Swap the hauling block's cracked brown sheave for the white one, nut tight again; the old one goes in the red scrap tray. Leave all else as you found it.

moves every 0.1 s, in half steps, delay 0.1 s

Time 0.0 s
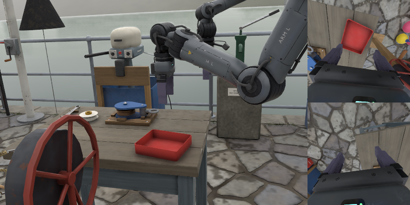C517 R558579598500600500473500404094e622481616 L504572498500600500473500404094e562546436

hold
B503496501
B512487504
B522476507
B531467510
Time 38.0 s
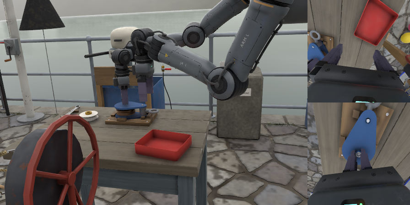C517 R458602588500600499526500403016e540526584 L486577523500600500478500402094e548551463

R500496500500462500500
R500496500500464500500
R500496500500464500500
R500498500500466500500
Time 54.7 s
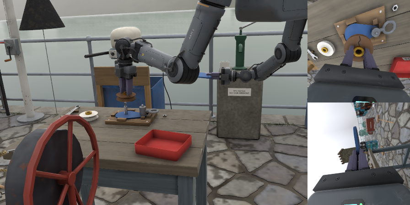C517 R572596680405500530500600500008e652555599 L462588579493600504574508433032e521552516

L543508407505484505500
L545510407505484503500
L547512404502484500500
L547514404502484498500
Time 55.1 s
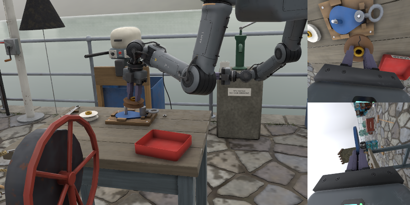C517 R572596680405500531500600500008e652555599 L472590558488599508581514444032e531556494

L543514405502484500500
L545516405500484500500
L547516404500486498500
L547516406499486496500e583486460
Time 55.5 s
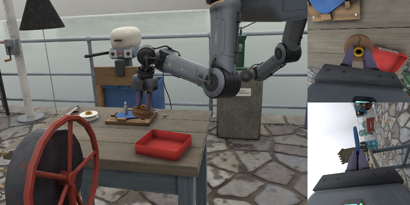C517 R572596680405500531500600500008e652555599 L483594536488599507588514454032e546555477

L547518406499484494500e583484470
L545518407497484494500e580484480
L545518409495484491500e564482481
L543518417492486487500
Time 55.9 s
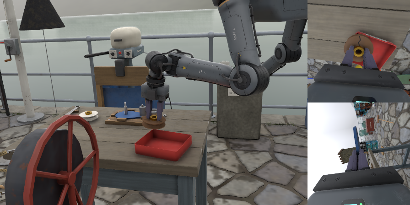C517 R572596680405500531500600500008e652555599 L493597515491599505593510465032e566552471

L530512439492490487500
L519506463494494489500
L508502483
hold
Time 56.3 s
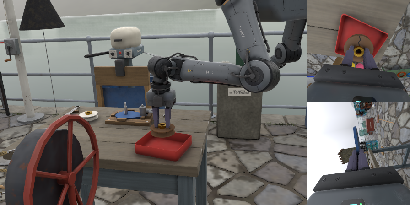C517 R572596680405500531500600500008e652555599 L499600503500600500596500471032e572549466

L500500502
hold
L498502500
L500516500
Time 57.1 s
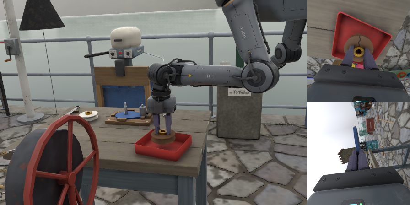C517 R572596680405500531500600500008e652555599 L500607503500600500596500471032e575551473

L500526500
L500518500
L500514500
hold
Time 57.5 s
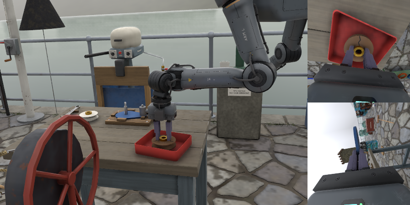C517 R572596680405500531500600500008e652555599 L500613503500600500596500471032e578553483

hold
L500500500
hold
L500502500498500500517
hold
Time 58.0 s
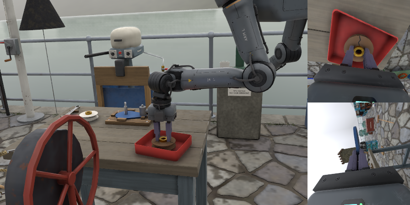C517 R572596680405500531500600500008e652555599 L500613503500600500596500471032e579553485

L500502500500500500500
hold
hold
hold
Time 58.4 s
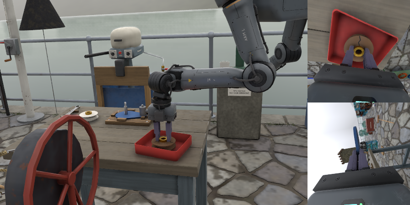C517 R572596680405500531500600500008e652555599 L500613503500600500596500471032e579553485

hold
hold
L500496502
L500484500
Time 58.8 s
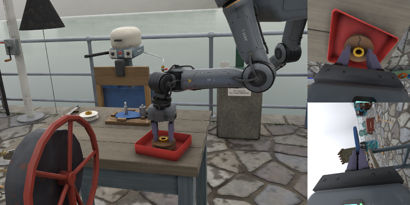C517 R572596680405500531500600500008e652555599 L500613503500600500596500471049e579553485

L494472503500502500500
L475466524503514504500
L454468547503530506500
L439476565505538507500
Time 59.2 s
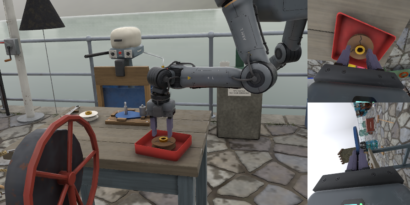C517 R572596679405500531500600500008e652555599 L498608505499600500594501466049e575552477

L430484573505542509500
L428488577504544512500
L426490577502544512500
L426492577502544512500
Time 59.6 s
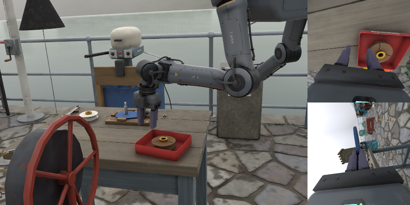C517 R572596680405500531500600500008e652555599 L483604521493600504579509439049e562556483

L426494577502544512500
L426494577502544514500
L426494577500542514500
L428496577500542514500
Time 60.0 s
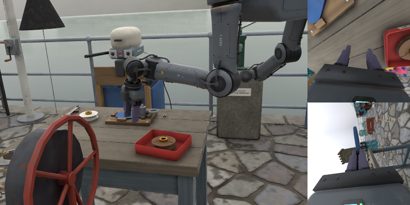C517 R572596680405500531500600500008e652555599 L466603538486599509552515416049e551559497

L426496575498542514500
L428496577498542514500
L426496575498542516500
L426498577496542517500
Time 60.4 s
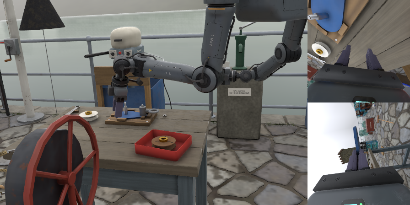C517 R572596680405500531500600500008e652555599 L450602555479597513521518404049e541557512

L426498575496542517500
L426496575494542517500
L428498575494542517500
L426498575495540519500
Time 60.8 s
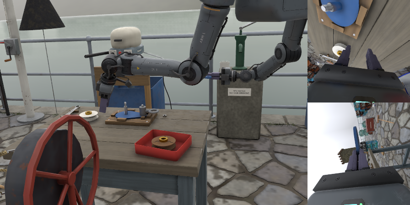C517 R572596680405500531500600500008e652555599 L434602572473595518487515402049e530552525

L428498575493540519500
L433498570492538517500
L440498561494532517500
L456500545496524513500
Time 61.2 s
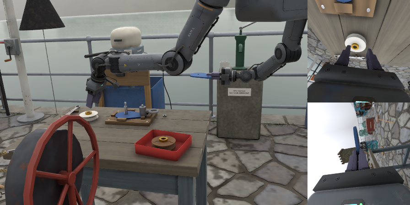C517 R572596680405500531500600500008e652555599 L418601588467592522456505410049e515544533

L471502526497516507500
L485502510499506504500
L496500503
L502502500500500500500
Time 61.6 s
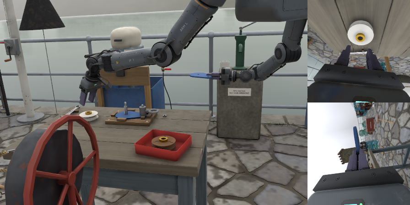C517 R572596680405500531500600500008e652555599 L410601595463590524445500417049e507537536

hold
L500502500
L500520502
L500538502
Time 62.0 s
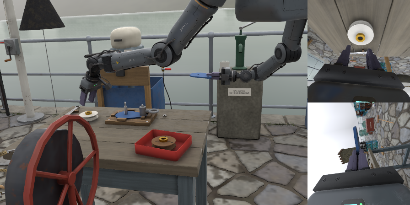C517 R572596680405500531500600500008e652555599 L411601595463590524445500417049e507538536

L498542500
L498540500
L500532500
L500522500
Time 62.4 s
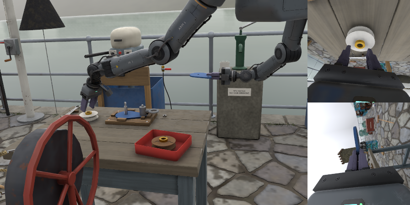C517 R572596680405500531500600500008e652555599 L411610595463590524445500417049e505535537

L500512500
hold
hold
L500500500500500500460
L500500500500500500460
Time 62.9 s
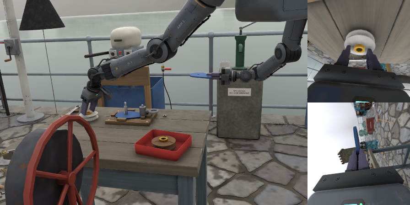C517 R572596680405500531500600500008e652555599 L410613595463590524445500417049e503534537

L500500500500500500460
hold
L500500502500500500460
L500500502500500500490
L500500502500500500490
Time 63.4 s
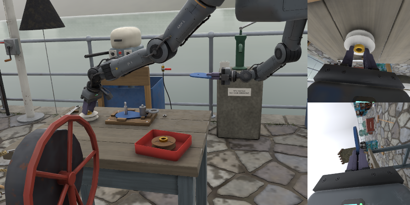C517 R572596680405500531500600500008e652555599 L410613595463590524445500417032e503534537

L500500500500500500490
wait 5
L500494502
L500484502
L506458501500502500500
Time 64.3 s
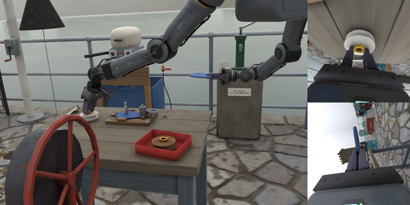C517 R572596680405500531500600500008e652555599 L411613595464590524445500417032e504534537

L516434498500506500500
L542422494500508500500e558548484
L566422493500508500500
L585438490500508500500
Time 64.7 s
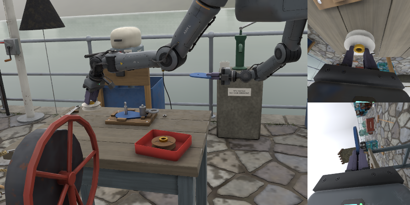C517 R572596680405500530500600500008e652555599 L417598594465590526441500419032e512541534

L593452487500508500500
L599466486500508500500
L603478487500508500500
L601490487500508500500
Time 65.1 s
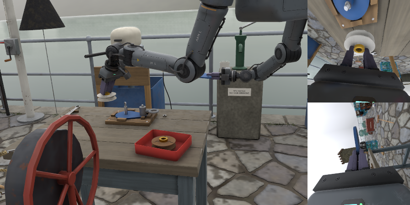C517 R572596680405500531500600500008e652555599 L438588591466590527436500423032e528552526

L591498489500508500500
L564506493500506500500
L538512497
L516508500500502500500
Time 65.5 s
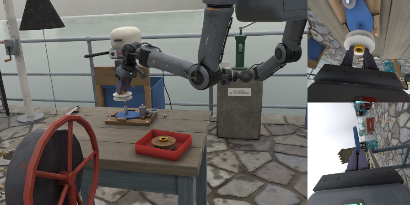C517 R572596680405500531500600500008e652555599 L456589589467590529433500426032e540557516

hold
hold
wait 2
L500500500
L502504500
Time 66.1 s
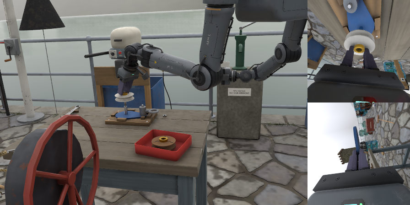C517 R572596680405500531500600500008e652555599 L457590589468590529432500426032e542557515

L502510500
L500510500
L500510500
L500510500
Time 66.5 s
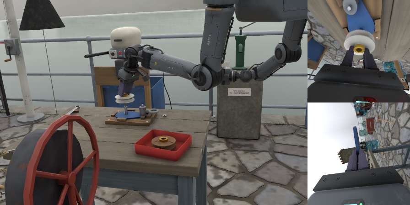C517 R572596680405500531500600500008e652555599 L457592589468590529432500426032e542557515

L500510500
L500510500
L500510500
L500508500
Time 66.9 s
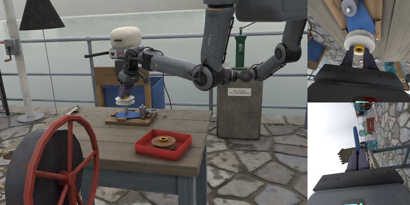C517 R572596680405500531500600500008e652555599 L457594589468590529432499426032e543557515

L500508500
L500510500
L500510500
L498510500
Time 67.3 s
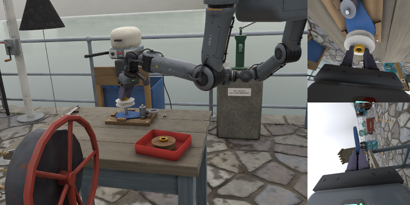C517 R572596680405500531500600500008e652555599 L457596589468590529432500426032e544557515

L500510500
L500508502
L500508502
L500510500
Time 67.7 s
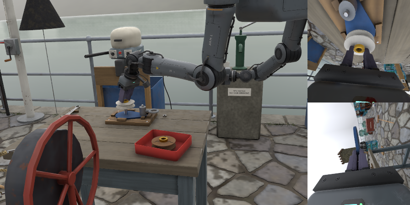C517 R572596680405500531500600500008e652555599 L457599589468590529432499426032e544557516

L500510500
L500510500
L500508500
L500508500
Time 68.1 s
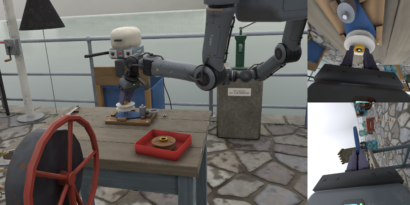C517 R572596680405500531500600500008e652555599 L457602589468590529432499426032e545557516

L500510500
L500510500
L500510500
L500510500
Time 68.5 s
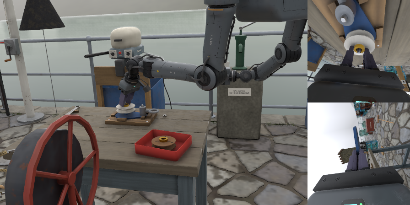C517 R572596680405500531500600500008e652555599 L457604589468590529432499427032e545557516

L500508502
L500508500
L500506500
hold
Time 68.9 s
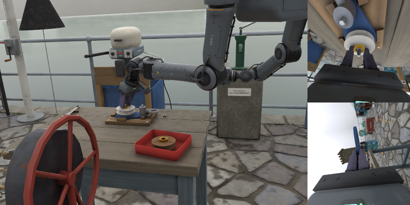C517 R572596680405500531500600500008e652555599 L457606589468590529432499426032e546557516

hold
L500502500500500500519
hold
hold
hold
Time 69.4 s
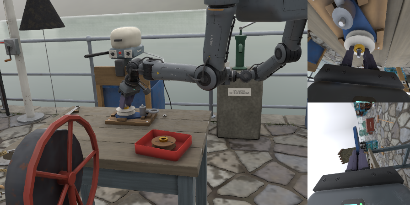C517 R572596680405500531500600500008e652555599 L457607589468590529432500426040e546557516

L500500502
hold
L500496500
L500478500
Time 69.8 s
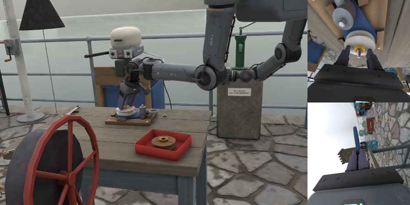C517 R572596680405500531500600500008e652555599 L457607589468590529432500426051e546557516

L500462500502494498500
L498466498500464488500
L498478498501434478500
L498484498500416472500
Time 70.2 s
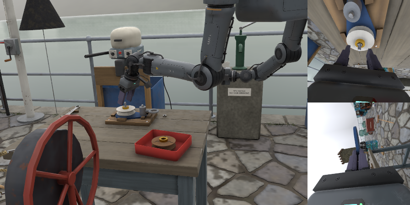C517 R572596680405500531500600500008e652555599 L457600588468592524447504415051e543557516

L499486496500408470500
L501484496499406468500
L504484497501406467500
L502484500502410469500
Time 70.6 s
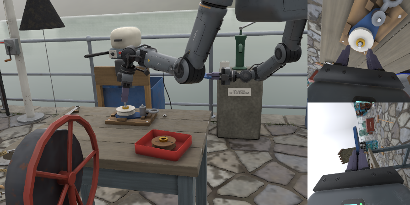C517 R572596680405500531500600500008e652555599 L457597588481598506516509402051e527553520

L504484501500418472500
L504488501499436478500
L502492500500458486500
L502496500501480494500
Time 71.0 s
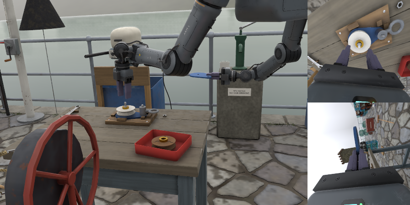C517 R572596680405500531500600500008e652555599 L458594588498600500567501426051e516546527

hold
hold
hold
hold
L521500493
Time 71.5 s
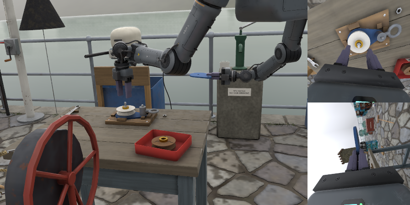C517 R572596680405500531500600500008e652555599 L458594588500600500571501429051e515546528

L544500482
L569500472
L586498465500500498500
L596498462e527524417
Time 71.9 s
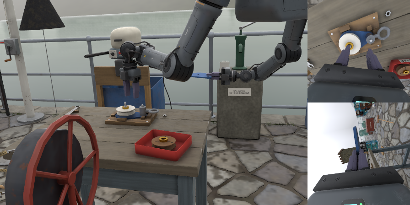C517 R572596680405500531500600500008e652555599 L470594583499600500571501429051e516549519

L596498462e535522420
L598498464e524514426
L594498464
L588498465
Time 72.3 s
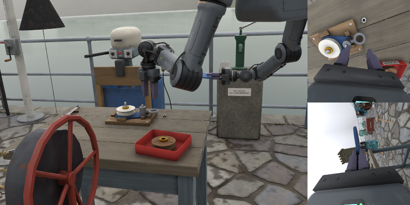C517 R572596680405500531500600500008e652555599 L491593575500600500571500429051e521553501

L580498468
L559498477
L536500487
L515500494
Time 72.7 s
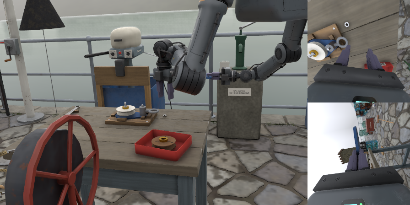C517 R572596680405500531500600500008e652555599 L507593568500600500571500429051e523553489

hold
hold
hold
L500500502
hold
